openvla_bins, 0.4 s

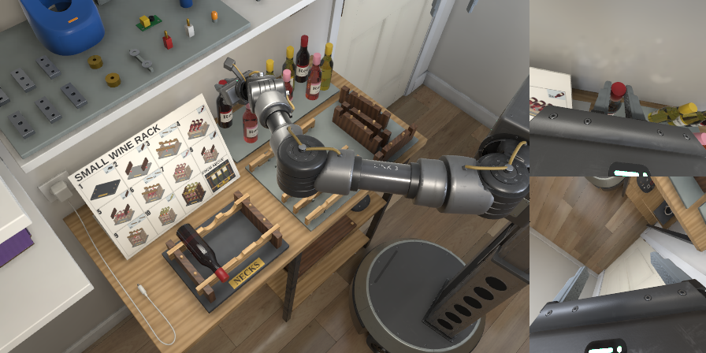R 591 -526 1439, 0 54 84, -99 13 -8, 110. L -120 -264 1316, -55 -24 80, 75 -55 35, 24. Base. Camera 1216, 0 -54 -84

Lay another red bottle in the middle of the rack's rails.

128 128 128 128 128 128 255 149 128 54 145 114 136 0 128 128 128
